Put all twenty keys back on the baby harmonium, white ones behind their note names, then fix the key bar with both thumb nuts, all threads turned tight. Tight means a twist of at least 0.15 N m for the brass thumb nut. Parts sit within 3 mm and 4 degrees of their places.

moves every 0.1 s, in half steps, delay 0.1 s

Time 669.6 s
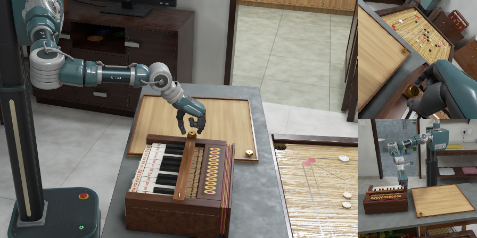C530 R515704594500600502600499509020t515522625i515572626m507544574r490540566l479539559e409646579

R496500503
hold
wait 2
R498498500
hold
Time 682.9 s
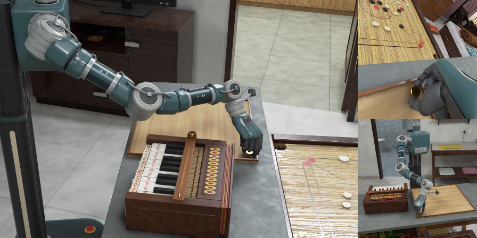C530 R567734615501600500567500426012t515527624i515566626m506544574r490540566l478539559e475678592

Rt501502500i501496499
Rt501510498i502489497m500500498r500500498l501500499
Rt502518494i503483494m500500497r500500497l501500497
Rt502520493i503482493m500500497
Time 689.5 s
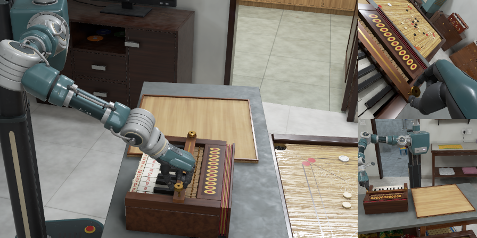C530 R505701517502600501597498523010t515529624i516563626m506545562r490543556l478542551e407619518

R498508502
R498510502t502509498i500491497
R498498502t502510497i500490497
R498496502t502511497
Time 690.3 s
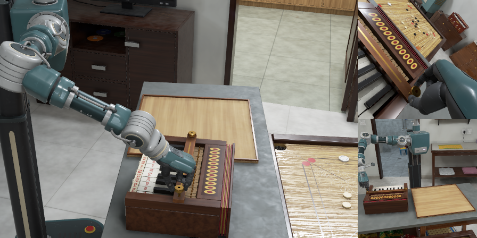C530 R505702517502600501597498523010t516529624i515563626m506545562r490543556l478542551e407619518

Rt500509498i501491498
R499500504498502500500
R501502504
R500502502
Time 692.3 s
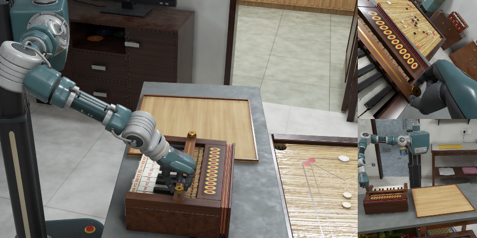C530 R505703518501600501598498522010t515529624i516563625m506545562r490543556l478542551e408619518

hold
hold
hold
R496500503
R496502503
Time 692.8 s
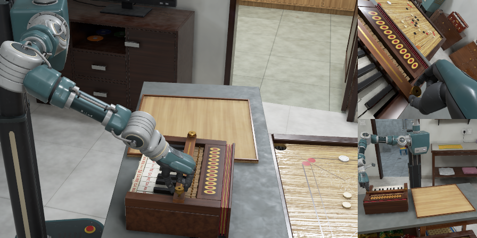C530 R505703518501600501598498522010t515530624i515564626m506545562r490543556l478542551e408619518

R496506503
R498508502t501510497i502488496
R498508502t501511497i502486495
Rt501509498i502488496
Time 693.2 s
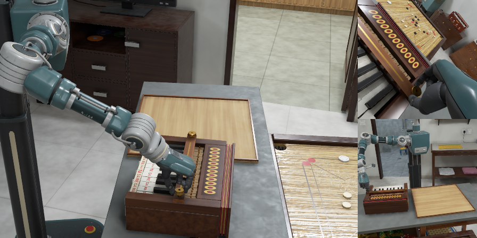C530 R505705518501600501598499522008t515531624i515563625m506545562r490543556l478542551e408620518

Rt500507498i501491497
Rt501509498i502489497
Rt501511497i502487496
Rt501514496i502484495
R498498502t502515495i503482494
Rt501517495i503480493
Rt501514496i503483495
Rt500508498i501489497
Rt501510497i502487496
Rt500506498i501491497
Ri501494498m500500501r500500501l500500501
Rt500496500i500504500m500500502r500499502
Rt499496500i502504500m500500503r500499502l500499502
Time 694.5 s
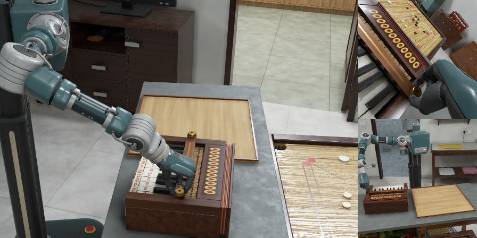C530 R505705518501600501598499522009t515530624i515564625m506545563r490543557l478542552e408620518

Rt493497500i506503500r500499502l501499502
R500498502t488502500i511498500m500500502r500500502l501499502
Rt486506500i512494500m500499502r500500502
Rt491508500i509493500l500500501
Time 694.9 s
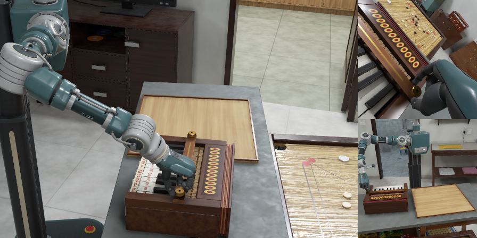C530 R506705518501600501598499522010t504529624i526564626m506545566r490542559l478541554e408620518

Rt499509500i502492499m500500502r500500501l500500501
Rt507512499i496489498
Rt510514498i493487497r500500501
Rt512510499i495492498l500500501
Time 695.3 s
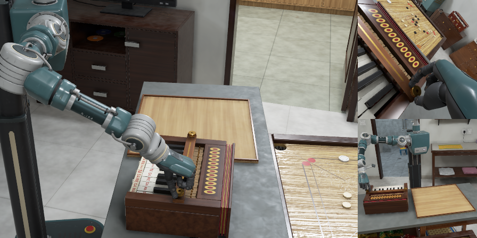C530 R505705517501600501598499522001t502535624i527556625m506545568r490542560l478541555e408620518

hold
Rt512509498i496494497m500500501
Rt512510497i495493496
Rt512511496i494493496
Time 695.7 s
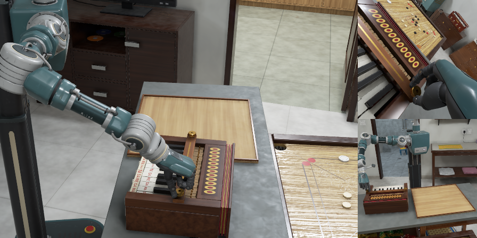C530 R505705517501600501598499522004t506532625i525558625m506545569r490542561l478541556e408620518

Rt512512496i494492496
Rt511514495i495491496r500500501
Rt509515495
Rt507515495i499489497
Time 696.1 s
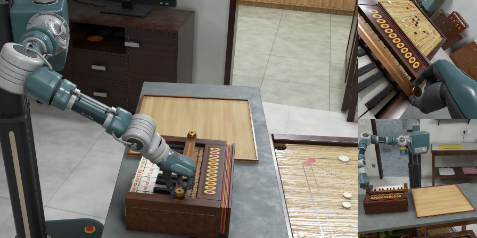C530 R506705518501600501598499522008t515530624i517561625m506545569r490542562l478541556e409620518

Rt502500499i498502500
Rt500497499i498505500
Rt499496500i499505500
Rt495497500i503504500
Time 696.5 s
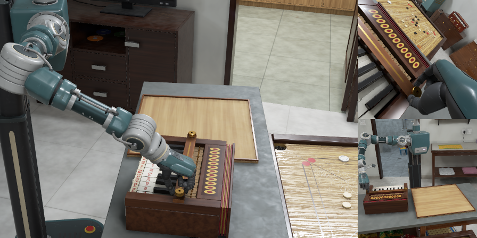C530 R506705518501600501598498522012t517528624i515565625m506545569r490542562l478541556e409620518

Rt489500500i509500500
Rt485505500i513496500
Rt487507500i512493500
Rt494509500i505492500
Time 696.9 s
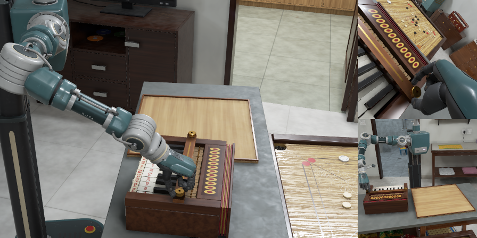C530 R506705518501600501598499522009t502530624i528563626m506545569r490542562l478541556e408620518

Rt504511499i498490498
Rt509514498i493487497
Rt512511498i495491497
Ri496493498
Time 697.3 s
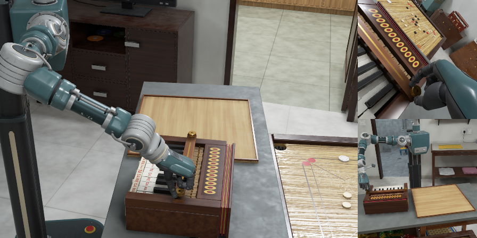C530 R505705517501600501598499522001t503534624i526556625m506545569r490542562l478541556e408620518

Rt511510498i496493497
Ri495493497
Rt511511496i494493496
Rt512512496
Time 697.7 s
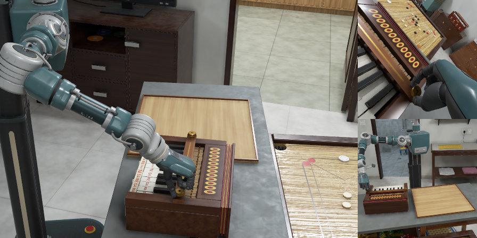C530 R505705518501600501598499522005t507531625i523558626m506545569r490542562l478541556e408620518

Rt512513495i495491496
Ri496491496
Rt507515496i497490497
Rt502501499i497502500
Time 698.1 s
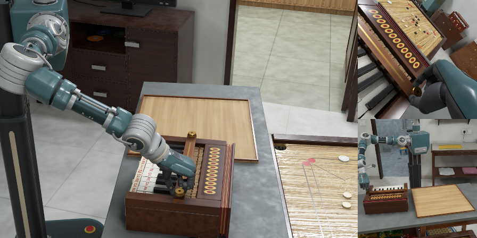C530 R506705518501600501598499522007t517531624i516561625m506545569r490542562l478541556e409620518

R498498500t500498499i498504500
Rt500496499i499506500
Rt497497500i501504500
Rt492499500i507502500
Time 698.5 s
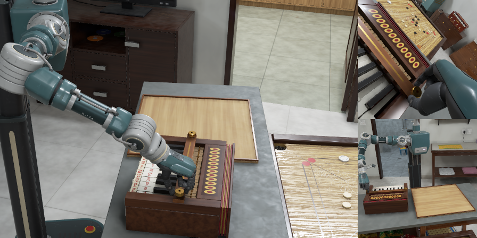C530 R506705518501600501598498522013t517527624i515566625m506545569r490542562l478541556e408620518

Rt486503500i512497500
Rt485507500i513494500
Rt491508500i508493500
Rt500510500i501491499
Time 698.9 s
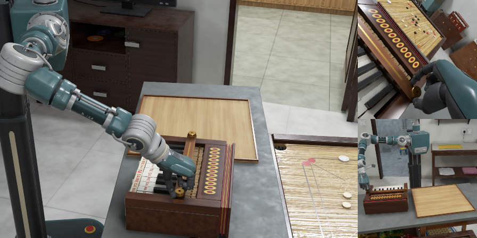C530 R505705518501600501598499522007t501531624i529562626m506545569r490542562l478541556e408620518

Rt508513498i495488497
Rt511514498i494487496
Rt511510499i495492498
Rt511509498
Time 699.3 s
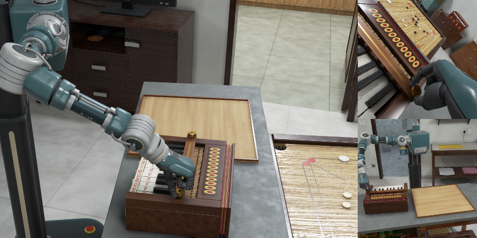C530 R505705517501600501598499522002t504534625i527556625m506545569r490542562l478541556e408620518

Ri495493497
Rt511511496i495493496
Rt511512496i494493496
Rt512513496
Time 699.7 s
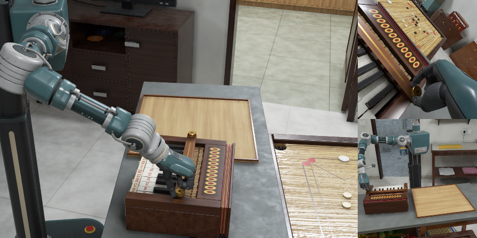C530 R505705518501600501598499522006t509531624i522559625m506545569r490542562l478541556e408620518

Ri495491497
Rt508514495
hold
Rt500499499i498503500
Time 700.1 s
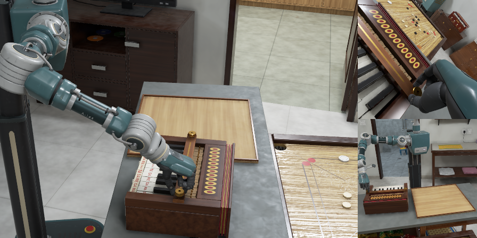C530 R506705518501600501598499522006t518532624i516561626m506545569r490542562l478541556e409620518

Rt499495500i499506500
Rt497495500
Rt493497500i504503500
Rt488501500i511499500
